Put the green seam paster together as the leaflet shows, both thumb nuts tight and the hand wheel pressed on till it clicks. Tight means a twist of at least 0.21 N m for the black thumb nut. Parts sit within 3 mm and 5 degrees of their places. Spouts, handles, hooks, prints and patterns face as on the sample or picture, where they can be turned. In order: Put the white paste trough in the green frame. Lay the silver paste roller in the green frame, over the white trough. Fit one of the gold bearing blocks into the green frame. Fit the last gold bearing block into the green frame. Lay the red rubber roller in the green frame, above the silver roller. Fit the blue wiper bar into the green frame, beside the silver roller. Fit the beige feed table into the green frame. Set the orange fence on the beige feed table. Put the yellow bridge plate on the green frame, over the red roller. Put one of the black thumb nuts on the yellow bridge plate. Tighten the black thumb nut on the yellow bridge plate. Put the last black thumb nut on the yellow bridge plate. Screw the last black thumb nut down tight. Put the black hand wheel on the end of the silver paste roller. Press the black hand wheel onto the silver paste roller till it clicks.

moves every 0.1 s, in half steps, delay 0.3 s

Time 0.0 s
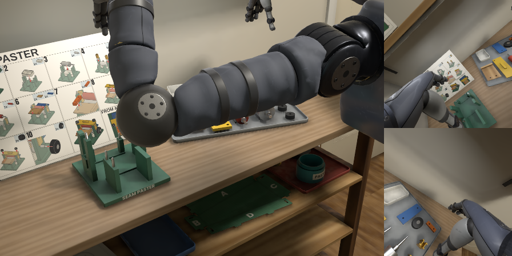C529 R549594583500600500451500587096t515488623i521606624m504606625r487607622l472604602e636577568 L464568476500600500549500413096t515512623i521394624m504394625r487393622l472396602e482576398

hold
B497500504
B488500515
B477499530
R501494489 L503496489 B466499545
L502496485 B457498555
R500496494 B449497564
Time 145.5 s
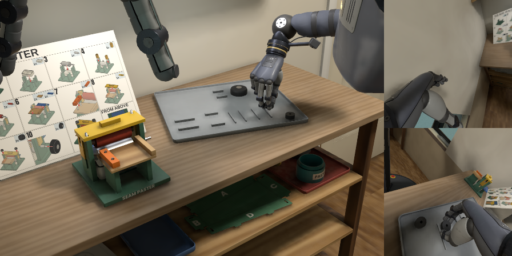C529 R545640538501600500442500418020t515528625i523563626m506564626r490540559l479539554e627577530 L482526320500600500599500489096t515512623i521394624m504394625r487393622l472396602e555533290

R419470445498492501500t500512497m500493497
R419470445500494500500t500513496i500495498m500492497r499501499l500501499
R418470444500494500500t500514496
R418470444498492501500l500501499
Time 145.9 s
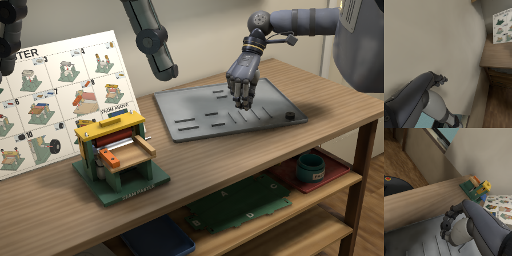C529 R527633526500600500448500415020t515528625i523563625m506563626r490541557l479540552e614581536 L482526321500600500599500489096t515512623i521394624m504394625r487393622l472396602e555533290

R419468445499492502500t500513497r500501499
R419470445501494502500
R418470444500494500500t500511497i499496499r500501499e406524488
R418470444498492501500t500510497i499497499m500493497e401524479
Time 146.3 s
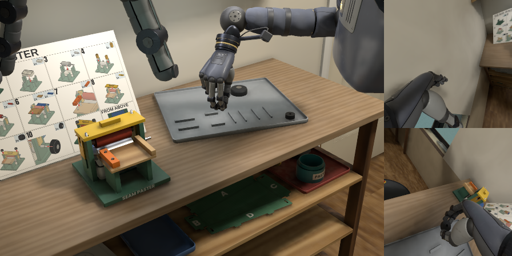C529 R512628515501600500452500412020t515529625i524563625m506563626r490542557l478541551e596584540 L482526321500600500599500489096t515512623i521394624m504394625r487393622l472396602e555533290

R418470444499492502500t500510498
R418468444501494502500t500511497
R419468445500494500500t500510498i500497500
R419470445498492501500t500511498
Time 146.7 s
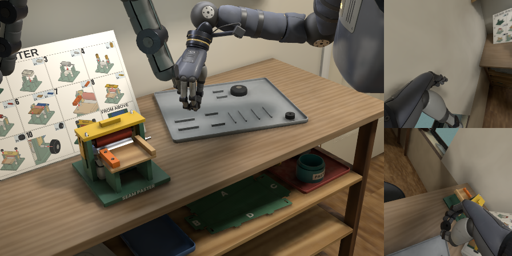C529 R491621501500600500457500410020t515528625i524563625m506563626r490543556l478541551e574589536 L482526321500600500599500489096t515512623i521394624m504394625r487393622l472396602e555533290

R418470444499492502500t500512497
R418470444501492502500t500513496i499496498m500492497
R419468445501494502500t501514496
R419470445500494500500
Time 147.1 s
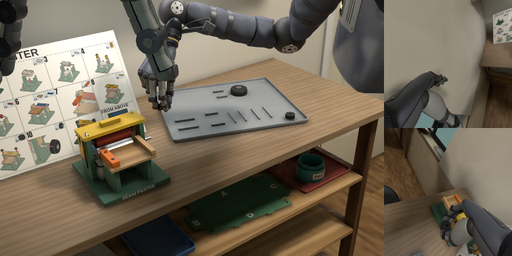C529 R474614489500600500463500407020t515528625i524563626m506563625r490543556l478541551e553588529 L482526321500600500599500489096t515512623i521394624m504394625r487393622l472396602e555533290

R419470445500492500500i499496499
R419470445501492502500
R421470445499494502500
R431480453499494502500
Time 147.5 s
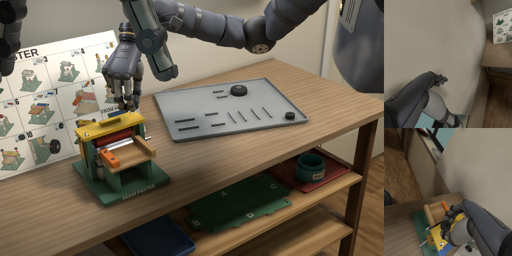C529 R458608478501600500467500406020t515528625i524563625m507563626r490543556l478541551e532582518 L482526321500600500599500489096t515512623i521394624m504394625r487393622l472396602e555533290

R444494461
R464520475501498502500
R480544487
R493548496t500511497i499497499m499492497
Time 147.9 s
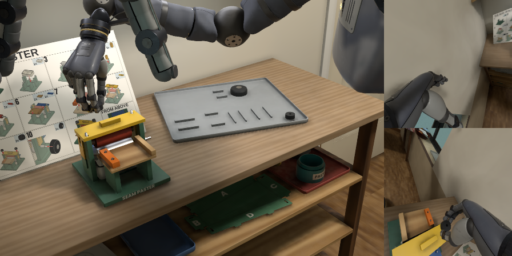C529 R442603467500600500472500404020t515528625i524563625m507563626r490543556l478541551e518573506 L482526320500600500599500489096t515512623i521394624m504394625r487393622l472396602e555533290

R498538501t500509498m499493497
R501522502i500497500
Rt500510498
hold
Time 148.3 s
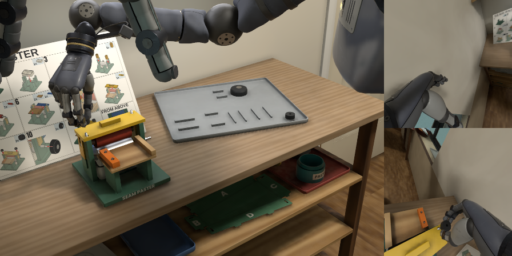C529 R438611464500600500473500404020t515528625i523563625m506563626r490543556l478541551e517573503 L482526320500600500599500489096t515512623i521394624m504394625r487393622l472396602e555533290

hold
hold
R500502500
R499504498
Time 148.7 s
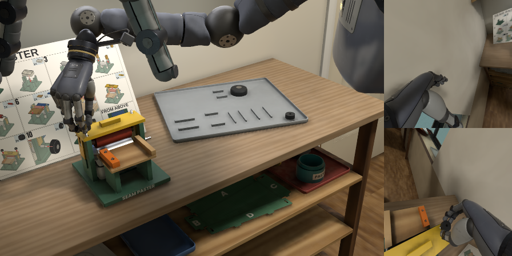C529 R438613464500600500472500404020t515528625i524563626m506563625r490543556l478541551e517574503 L482526320500600500599500489096t515512623i521394624m504394625r487393622l472396602e555533290

R501506498
hold
R500504500
hold
R500504500
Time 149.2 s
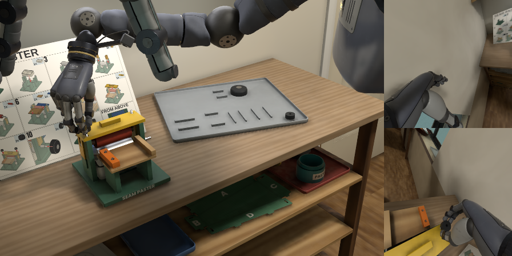C529 R438614464500600500472500404020t515528625i524563626m506563625r490543556l478541551e518574503 L482526320500600500599500489096t515512623i521394624m504394625r487393622l472396602e555533290

hold
R500504500
R500506500t500511497i499497499m500493497
Rt500510498i499498499
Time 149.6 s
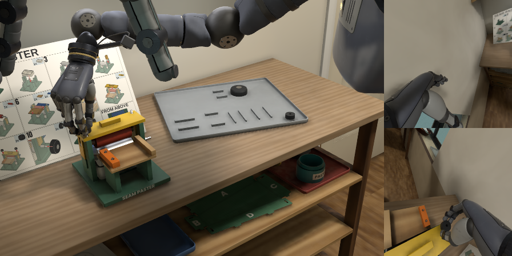C529 R438615464500600500472500404020t515528625i524563626m506563625r490543556l478541551e518574502 L482526320500600500599500489096t515512623i521394624m504394625r487393622l472396602e555533290

R500502500t500511497
hold
hold
R500502500499522498500
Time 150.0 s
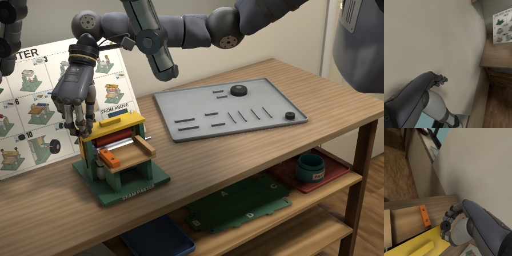C529 R438616464500600500472500404020t515528625i524563625m506563625r490543556l478541551e518574502 L482526321500600500599500489096t515512623i521394624m504394625r487393622l472396602e555533290

R500502500499548498500
R500502500500576500500t501512497i500497499
R500502500500596500500t501513497m500492497e554558502
R500502500500602500500t501514497i500496499
R500502500500604500500m499491497
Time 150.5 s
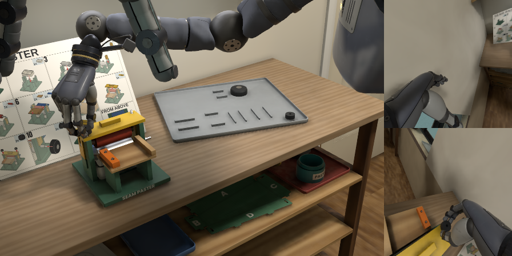C529 R438616464500600500450500413020t515528625i523562625m506563625r490543556l478541551e524581505 L482526320500600500599500489096t515512623i521394624m504394625r487393622l472396602e555533290

R500502500501606502500t502513497
R500502500502606501500i499497499
R500502500502606499500e492504440
R500502500500606500500e468478467
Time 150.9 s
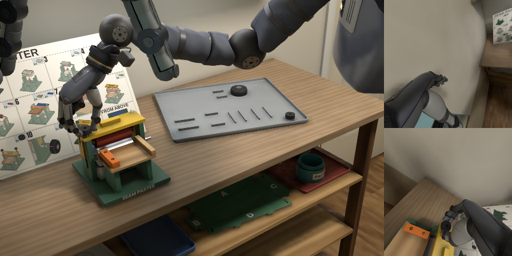C529 R438616464500600499404500472020t514528625i524562625m506563625r490543556l478541551e532590499 L482526320500600500599500489096t515512623i521394624m504394625r487393622l472396602e555533290

R501502502500606500500e456468462
R501502502502606499500e451460443
R502502499501606498500e440442446
R502502499501598498500e437428459
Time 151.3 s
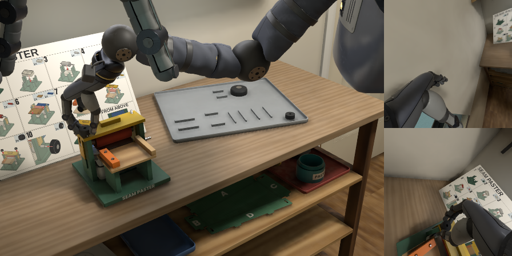C529 R437616464499600499412500548020t515528625i524562625m506563625r490543556l478541551e527588489 L482526320500600500599500489096t515512623i521394624m504394625r487393622l472396602e555533290

R502500501502560499500
R502500501502522499500
hold
hold
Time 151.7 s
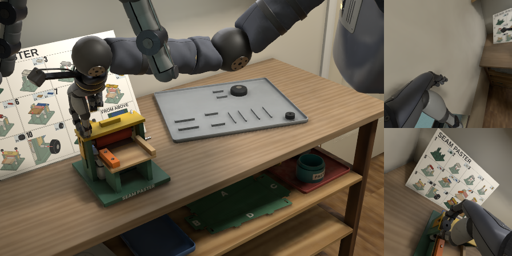C529 R437616464500600500469499595020t516529625i524563625m506563625r490543556l478541551e516576479 L481526320500600500599500489096t515512623i521394624m504394625r487393622l472396602e555533290

R500500500498488501500t500510497m500493497e501500525
R502498499498470501500t500503499i500499500m500498499
R502498499499440498500t500499500i500501500m500501500e517518568
R500498500499414498500t499498500i500502500m500502500
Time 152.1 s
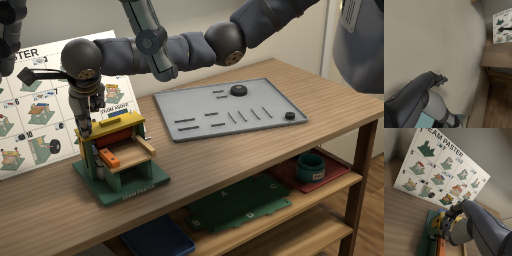C529 R438616464500600501470499595020t516529625i524563625m506563625r490543556l478541551e516576480 L482526320500600500599500489096t515512623i521394624m504394625r487393622l472396602e555533290

R500500500498402501500t499497500i500503500m500503500
R502500501498400501500t499496500i500504500m500504500
R502500499500400500500
R500500500498400501500i500501500m500502500
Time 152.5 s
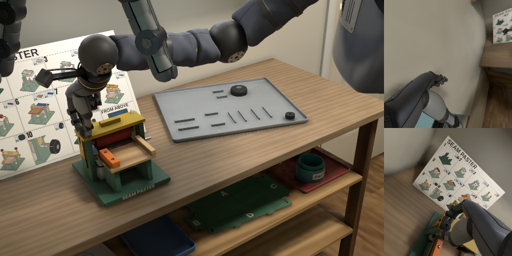C529 R438616464500600500428500569024t517527625i524565625m506565626r490543556l478541551e521580497 L482526320500600500599500489096t515512623i521394624m504394625r487393622l472396602e555533290

R498498501498400501500r500499502l500499502
R499496502498402501500t499501500r500498506l501498505
R499496502498404501500r500499505l500499504
R497498503498408501500r500499503
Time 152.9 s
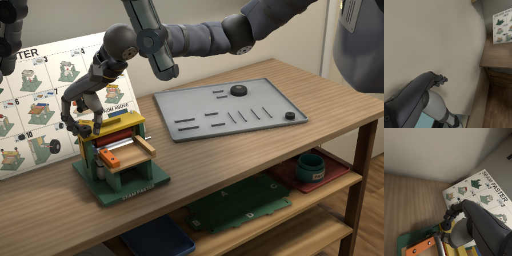C529 R438616464501600501400501501030t516523625i524568625m506569626r490543556l478541551e526578514 L482526320500600500599500489096t515512623i521394624m504394625r487393622l472396602e555533290

R497498503498410501500r500500502l500500502
R496498501498410501500r500500502
R496498501498406501500r500500502
R498498501498402501500r500500502l501500502
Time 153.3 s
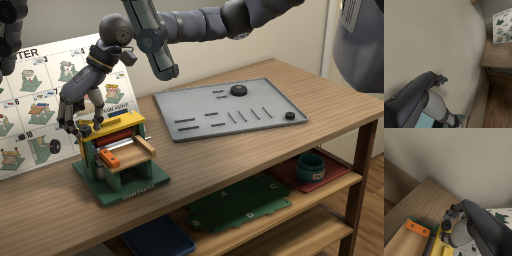C529 R438616464500600501430501429030t515524625i524568625m506569626r490541561l478540555e523571519 L482526321500600500599500489096t515512623i521394624m504394625r487393622l472396602e555533290

R499496498498426501500r500500502
R501496498498466501500r500500502
Rl500500501
Rr500499501
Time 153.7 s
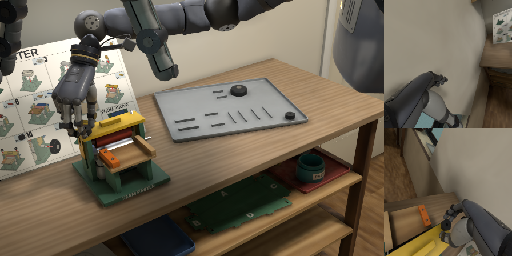C529 R438616464500600500482500402030t515524625i524568625m506569626r490541564l478540558e513563508 L482526321500600500599500489096t515512623i521394624m504394625r487393622l472396602e555533290

Rr500499501l500500501
hold
R498502499
R498504499
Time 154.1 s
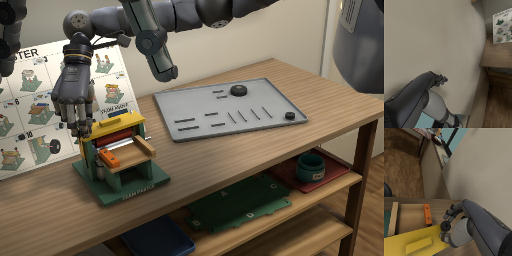C529 R438615464500600499490499400030t515524625i524568625m506569626r490540565l478539559e512563507 L482526321500600500599500489096t515512623i521394624m504394625r487393622l472396602e555533290

hold
hold
Rt500503500i500499500m500498500
R500500500502502499500t500507500i500495500m500494500
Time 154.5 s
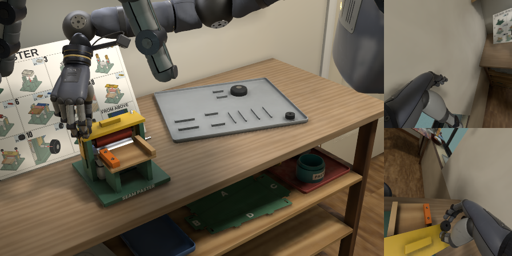C529 R437616464500600500490500400030t515524625i524568625m506569626r490540566l478540559e512563507 L482526320500600500599500489096t515512623i521394624m504394625r487393622l472396602e555533290

R500500500502504499500i500495500
R500500500500508500500t500501500i499494500m500494500
R502500499498514501500t500503499i499499500m500499499
R500500500500534500500t501510497i499497499m500497498r500500499
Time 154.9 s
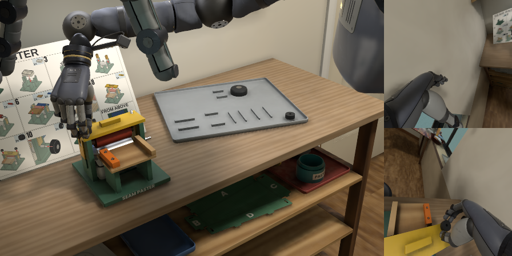C529 R437616464500600500489500401024t515527625i524566626m506566626r490540566l478540559e512563507 L482526321500600500599500489096t515512623i521394624m504394625r487393622l472396602e555533290

R501500502500556500500t502517495i499495498m500495497r500500497l501500498
R502500499500574500500t502520494i499492497m500492497
R502500499500586500500r500500497l501500497e545536537
R499500498500592500500t502518495r500500497
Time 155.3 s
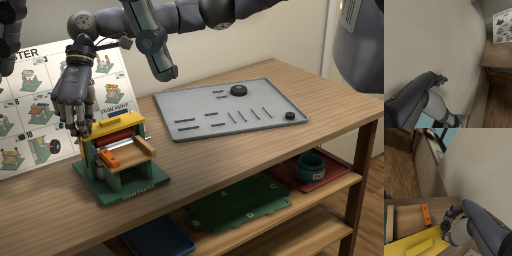C529 R438616464500600500464500407021t515528625i524564626m506564625r490540565l479540559e517567513 L482526320500600500599500489096t515512623i521394624m504394625r487393622l472396602e555533290

R499498498500592500500t503517495r500500497l500500498
R499498498500594500500r500500497l500500498
R499500498500600500500
R499500498500604500500r500501497l500501498
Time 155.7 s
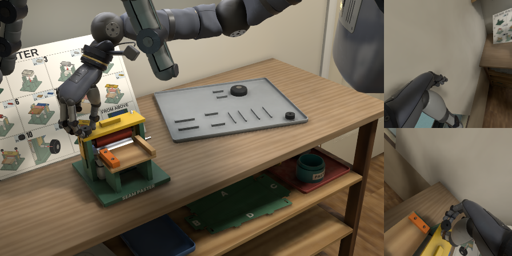C529 R438616464500600501419501441020t514529624i524563625m506564625r490540562l479540556e525574519 L482526321500600500599500489096t515512623i521394624m504394625r487393622l472396602e555533290

R499498498500606500500
R499498498500606500500t504517495r500501498l500501498
R498498501502606499500
R498498501502606499500
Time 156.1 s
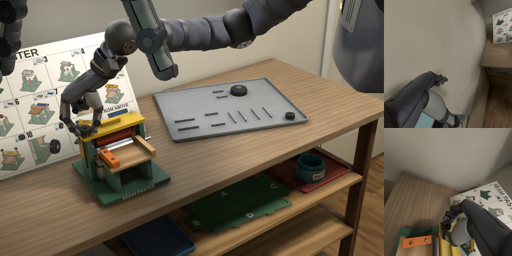C529 R438616464500600499402500522020t514529624i524563625m506564625r490540558l478541553e525580508 L482526321500600500599500489096t515512623i521394624m504394625r487393622l472396602e555533290

R499498498501606498500i499493498r499501499l500501498e457466402
R499498498501586498500e456452429
R500498500501544498500
Rr500502499
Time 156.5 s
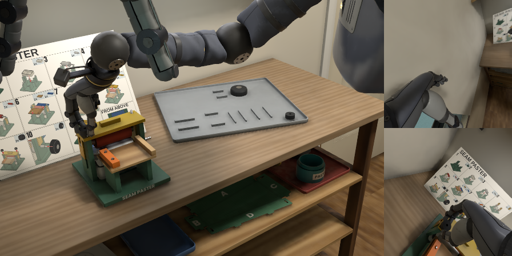C529 R438616464499600499447500584020t515529624i524563625m506564625r490541557l478541552e518579488 L482526320500600500599500489096t515512623i521394624m504394625r487393622l472396602e555533290

hold
Rt504515496i499494498
Rt503513497i499495499m500494498
hold
